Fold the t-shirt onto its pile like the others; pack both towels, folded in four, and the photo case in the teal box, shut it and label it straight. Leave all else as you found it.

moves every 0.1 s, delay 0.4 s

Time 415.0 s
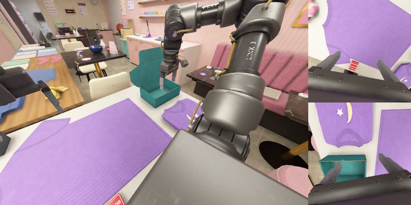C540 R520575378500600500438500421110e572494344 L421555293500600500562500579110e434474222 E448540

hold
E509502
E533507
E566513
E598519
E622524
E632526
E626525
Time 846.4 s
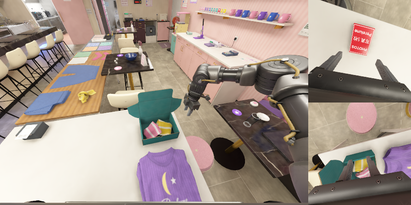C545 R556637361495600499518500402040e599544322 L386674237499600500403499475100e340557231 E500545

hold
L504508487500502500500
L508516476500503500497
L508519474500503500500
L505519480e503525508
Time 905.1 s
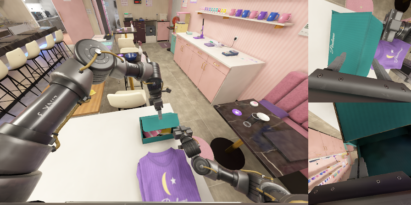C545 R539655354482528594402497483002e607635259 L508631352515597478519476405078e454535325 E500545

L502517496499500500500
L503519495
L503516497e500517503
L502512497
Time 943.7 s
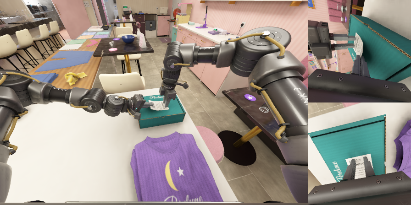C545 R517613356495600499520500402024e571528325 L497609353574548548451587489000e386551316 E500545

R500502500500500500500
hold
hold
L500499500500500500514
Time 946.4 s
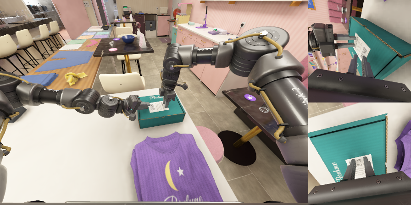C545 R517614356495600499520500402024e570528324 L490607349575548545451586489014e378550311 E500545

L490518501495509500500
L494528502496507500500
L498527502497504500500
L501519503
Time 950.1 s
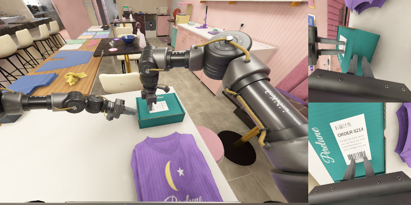C545 R493614351495600499520500402024e550530324 L473620347585550516451586491014e369555302 E500545

R501495500501500499500e496491497
R501494501501500498515e495490496
Re496493497
R501501500
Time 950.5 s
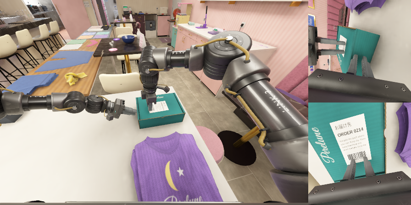C545 R493614351495600499520500402024e549530324 L473620347585550516451586491014e368555302 E500545

R502506500
R501507500
hold
hold
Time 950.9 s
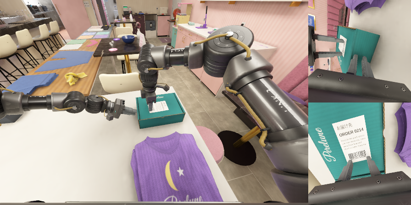C545 R493613352497600500520500402042e548527323 L473620347585550516451586491014e368555302 E500545

R500501500
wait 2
R501497500
R503493501
R510493502
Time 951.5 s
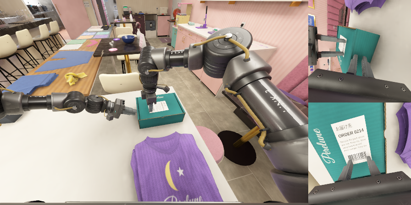C545 R494614352497600500520501402042e548528323 L473620347585550516451586491014e368555302 E500545

R516498503
R514504503
R507508501
R501506500
R500502500
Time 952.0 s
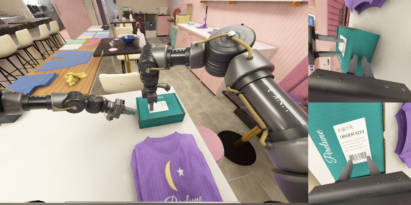C545 R495613352497600500520500402042e550527323 L473620347585550516451586491014e369555302 E500545

R501497500
R503493501
R510493503
R516498503
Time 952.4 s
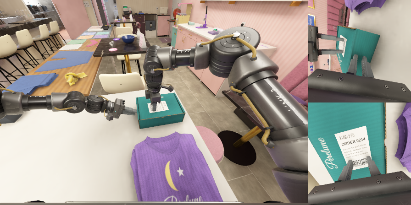C545 R499614353497600500520500402042e553528324 L473620347585550516451586491014e368555302 E500545

R514504502
R507508501
hold
hold
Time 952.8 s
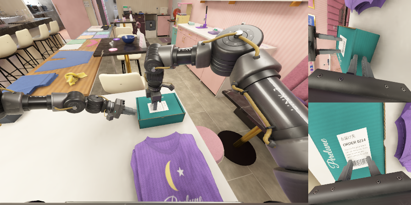C545 R500613353497600500520500402042e555527324 L473620347585550516451586491014e369555302 E500545

R500497500
R502494501
R510493502
R516497503
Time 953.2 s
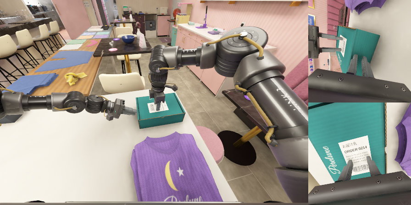C545 R504614354497600500520500402042e558528324 L473620347585550516451586491014e368555302 E500545

R514503503
R507508502
R502507500
R500502500
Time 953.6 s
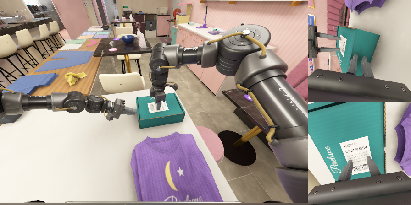C545 R505613354497600500520500402042e559526324 L473620347585550516451586491014e369555302 E500545

R501497500
R503493500
R510493502e507492498
R516497503
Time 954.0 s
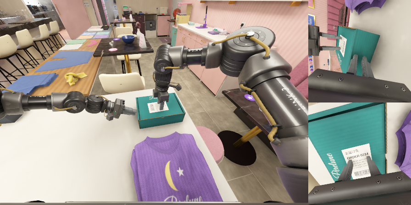C545 R509614355497600500520500402042e562528325 L473620347585550516451586491014e368555302 E500545

R513504503
R507508502
R502507501
hold
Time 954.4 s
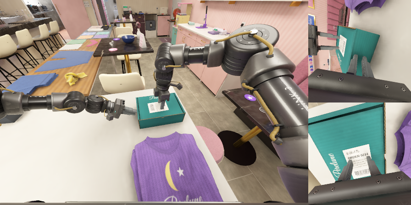C545 R511613355497600500520500402042e563526324 L473620347585550516451586491014e368555302 E500545

hold
hold
R500493499 L494497498500500500503
R501484500499500500503 L487494495500500500505e490492490
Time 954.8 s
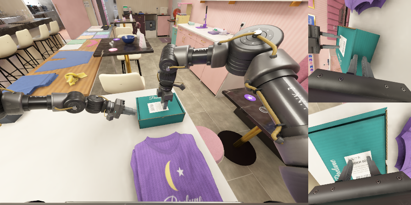C545 R514615356497600500520500402041e566527324 L473620347585550516451586491014e368555302 E500545

R502478500 L483491493500500501500
R503478500 L483490492500500501504
R505479500e504480493 L484489492500500502500
R507481500501500500503e504477492 L484490491499500502503
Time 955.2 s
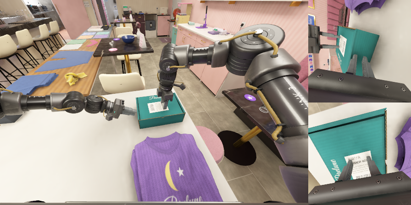C545 R514613356497600500520500402042e566526324 L471620347585550516451586491019e368555301 E500545

R510481499501501501500e510479492 L484488490499500502500
R513482498501501502500 L484488489499499502505
R518481497501501502500 L484487490499498503500
R522482496502502502504 L484487489499498504505
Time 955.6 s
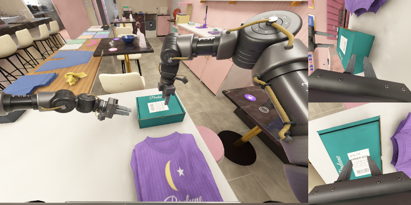C545 R516604356497600499520500402048e567520322 L465615344584552516449585490026e363551296 E500545

R526482495503503503500 L485486488499498504500
R529482494503503504500 L485485487499497504505
R532482493503503504500 L485484487499497504500
R535484493503503505504 L485484487499496505506
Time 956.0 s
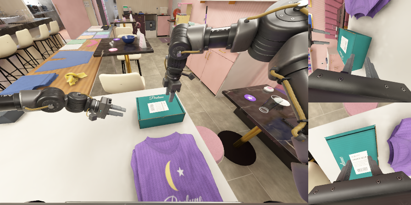C545 R522597355494600501519502402052e573514319 L458611340582555517446584488036e358547290 E500545

R539484492504504505500e550494477 L484484486498496505500
R542484491504504506500 L485483485498495505506
R545484490504504506500 L485482484498495506500
R547484489504504507504 L485481484498494506507
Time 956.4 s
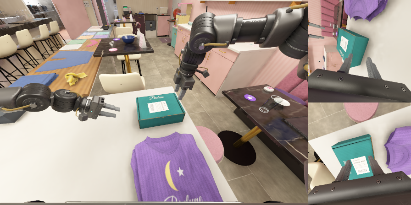C545 R533590353489599506514508401056e588510314 L452605335578560519442580485047e353543282 E500545

R550485489505505507500 L485480483498494506500
R549487489505505507500 L486481484499494506500
R532492492e531506473 L491488489
L497495496
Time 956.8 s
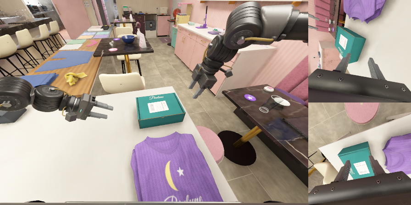C545 R551583349481597513508515401060e609509304 L445598329571566523438575479059e349540273 E500545

R500500501 L499501501499500500500
hold
R500500500500500500500
hold
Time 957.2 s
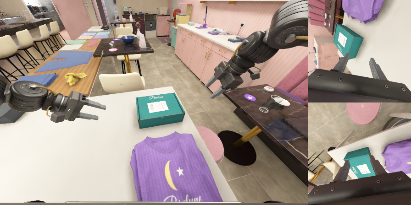C545 R566579346474595520501521402060e628513291 L440591323565571527435571474060e345538265 E500545

L501499499
hold
R498500501
R498500501
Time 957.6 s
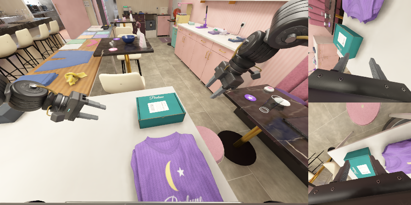C545 R566579345475595519502520402060e629512290 L441592323566571527435571473060e346537265 E500545

hold
hold
hold
hold
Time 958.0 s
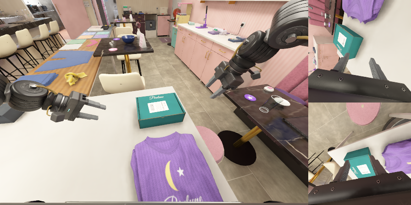C545 R566579345475595519502520402060e629513290 L441592323566571527435571473060e346537265 E500545

hold
hold
hold
hold
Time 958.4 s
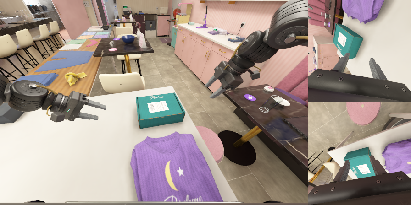C545 R566579346475595519502520402060e629512290 L441592323566571527435571473060e346537265 E500545

hold
hold
hold
hold
